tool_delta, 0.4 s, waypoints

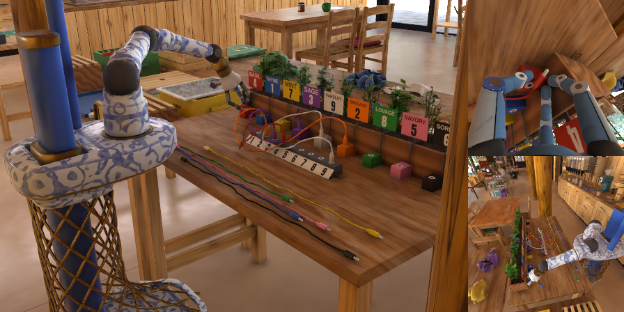R 16 626 2125, 46 87 18, 71 -48 52, 21, tips 0 -32 147, 10 6 147, -10 6 147. Base. Camera 1505, -2 38 93, 100 4 0

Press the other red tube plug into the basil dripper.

R501501505500500500501t500500500i500500500m499500500 B500500500
